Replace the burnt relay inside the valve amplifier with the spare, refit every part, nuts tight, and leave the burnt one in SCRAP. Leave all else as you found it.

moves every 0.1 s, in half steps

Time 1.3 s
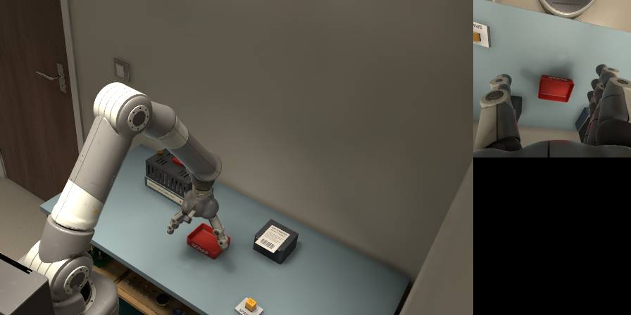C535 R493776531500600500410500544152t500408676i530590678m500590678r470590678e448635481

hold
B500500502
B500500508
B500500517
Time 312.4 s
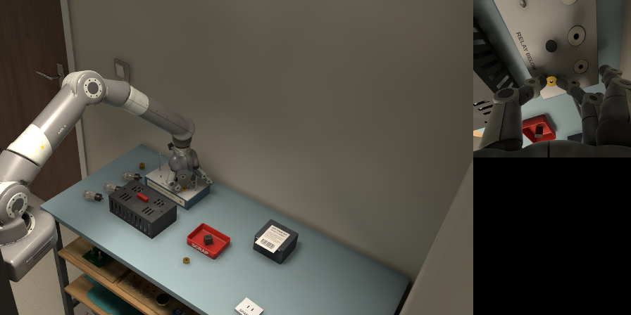C535 R474796616506600504584493553016t500478675i530595676m500518677r470600675e400673569

hold
hold
R500500502500496500500t500505498m500493497r500504498
R500498502500488500500t500501500m500499500r500498501
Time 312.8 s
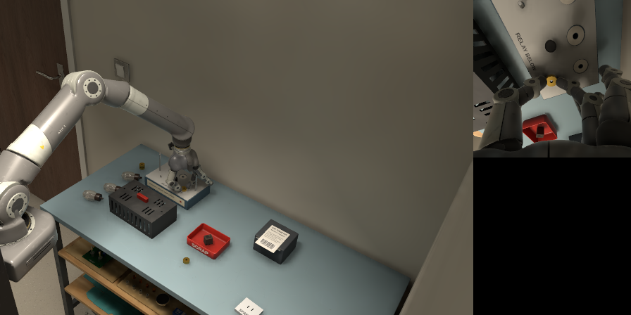C535 R474796616506600504584493554017t500478675i530595676m500518677r470601675e400673569

R500498500500464500500t500498500m500501500
R500500500500440500500t500497500m500503500
R500500500500418500500t500496500m500503500e529490480
R502500500500404500500i500502499m500504500r500502499
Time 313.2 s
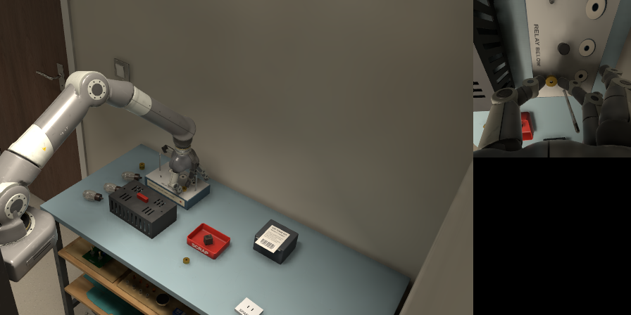C535 R474796616504600506554493584023t500474675i530595676m500521677r470599676e405670566

R500500500500400500500i500508496m500504500r500506497
R500500498500400500500i500515492r500515491
R500502498500398500500i500514492
R502502500500398500500i500510494
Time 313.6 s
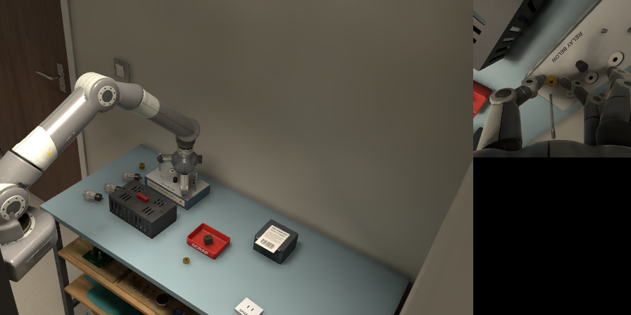C535 R473796616499600507480493598028t500473675i530608669m500525678r470610669e414669559

R502502500500398500500
R500502500500402502500i500502499
R500502500500414500500
R500502500500432500500
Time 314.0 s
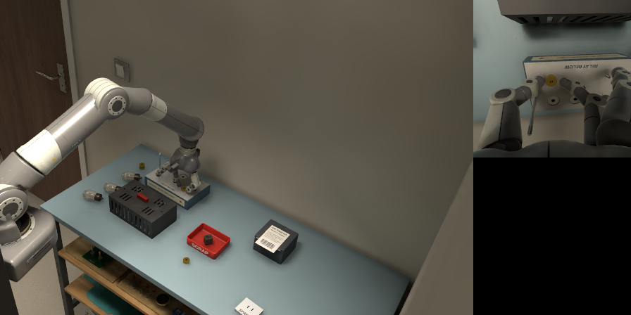C535 R474796616495600504419493559028t500473675i530612666m500525678r470613666e421671554

R500502500500462500500
hold
Rt500498501
hold
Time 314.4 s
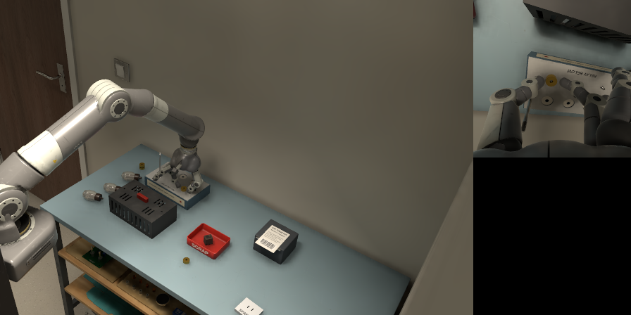C535 R474796616494600503410494544028t500473675i530612667m500525678r470614666e422672554

Rt500502501i500512490m500497501r500511491
Rt500504501m500496501
R500502500t500504500i500510492m500496500
Rt500502499m500497499
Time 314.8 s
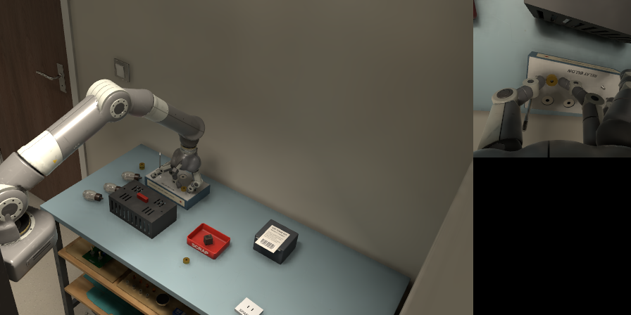C535 R474796616494600503410494544023t500475676i530623658m500522678r470623658e422672554

Rt500506498i500498502m500491497r500499501
Rt500510497i500493506m500486495r500495504
R500502500500504502500t500512496i500493506m500483494r500491508
R500500500500530502500i500492506m500485494e489498509
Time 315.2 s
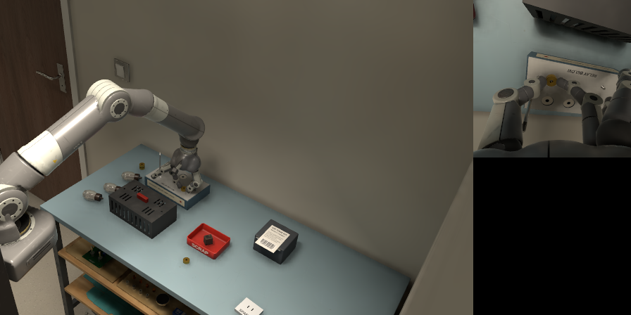C535 R474796616494600503411493545017t500478675i530619661m500518677r470619662e422672554

R500500500500560500500i500492506m500485494r500492506
R498500500500582500500i500492506r500492506
R498500500500598500500i500492505r500492505
R498502500500604500500i500492505r500494504
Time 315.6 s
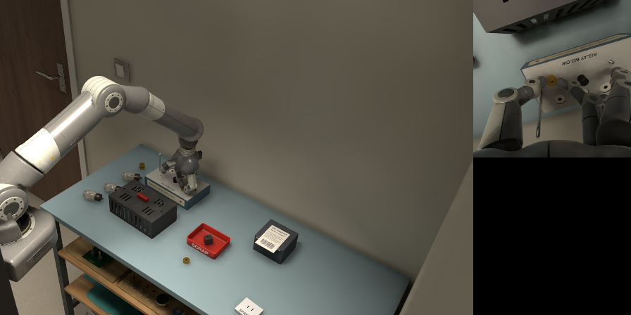C535 R474796616496600506451493587016t500478675i530610668m500518677r470609669e417670557

R498500500500602500500i500492505
R498500500500602500500i500492505r500496502
R500502502500602500500i500493504
R498500502500602500500e451508536
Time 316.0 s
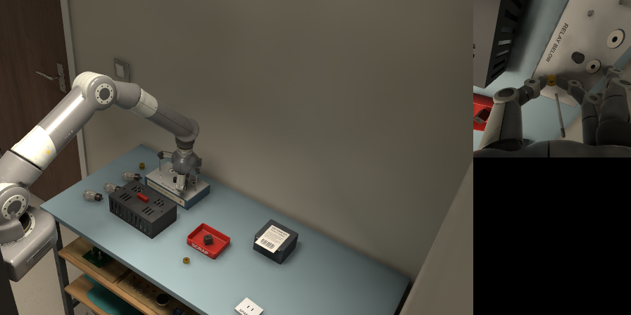C535 R474796616501600507528493596016t500478675i530600674m500518677r470603673e409670563

R498500502500600498500r500496502
R500502502500588498500
R500500502500570500500i500498500r500496502
R500500502500540500500
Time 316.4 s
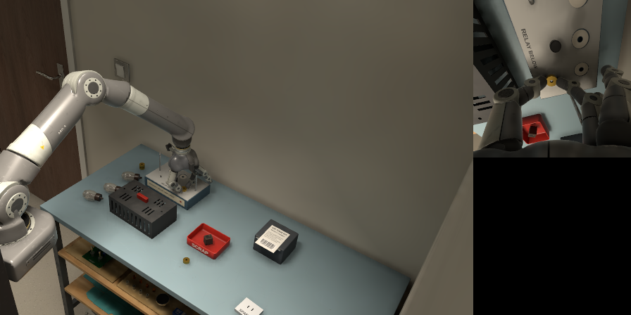C535 R474796616506600504581493558017t500478675i530597675m500518677r470600674e400672569

Ri500498501r500497501
hold
Ri500498501r500497501
Rt500508497i500499500m500489496
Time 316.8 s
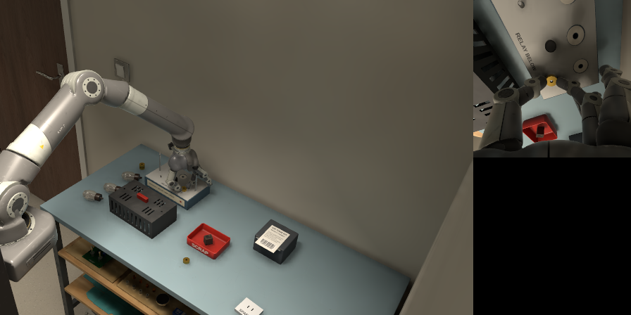C535 R474796616506600504584493553017t500478675i530595676m500518677r470596676e400673570

R500500502500496500500t500503499m500496499r500501500
R500498502500488500500t500499500i500502499m500501500
R500498500500464500500t500498500m500502500
R500500500500438500500t500497500m500503500
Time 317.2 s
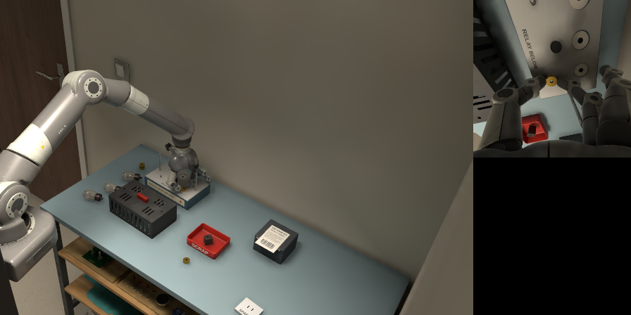C535 R474796616505600505572493568020t500476675i530596676m500520677r470597675e401672569

R502500500500418500500t500497500m500504500
R502500500500404502500m500503500
R500500498500398500500t500498500
R500500498500398500500
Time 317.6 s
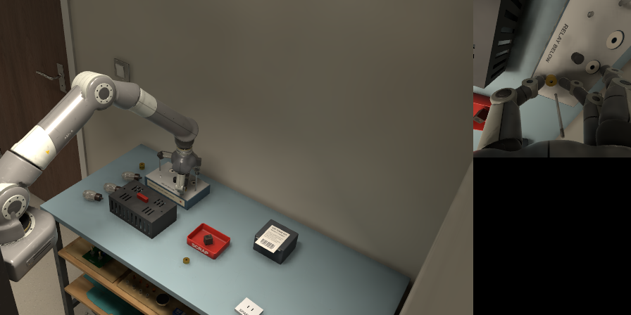C535 R473796616501600507508493599026t500473675i530596676m500523677r470597676e410669562

R500502500500398500500
R502502500500400500500i500505498m500501500r500505497e533508480
R502502500500414500500i500511495r500510494
R498502502500432502500m500501500
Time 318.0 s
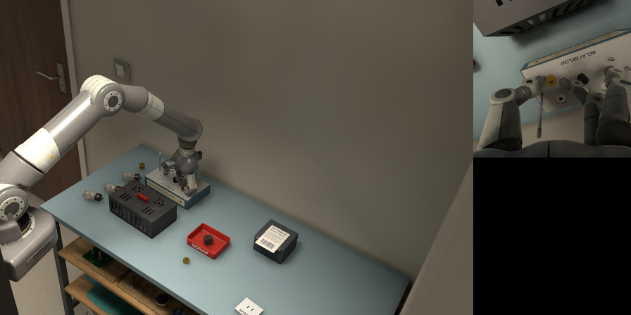C535 R474796616496600506442493581027t500473675i530604672m500524677r470604672e417670557

R500502500500460500500m500501500
hold
Ri500500499
hold
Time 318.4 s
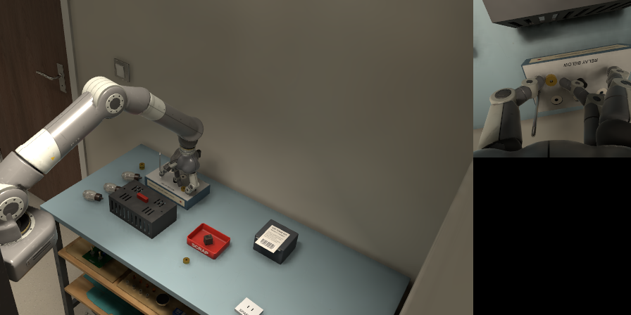C535 R474796616496600505433493574028t500473675i530606671m500524677r470607670e419671556

Rt500502501i500518486m500497501r500518487
Rt500503501
Rt500503501m500496501
Rt500501500m500498499
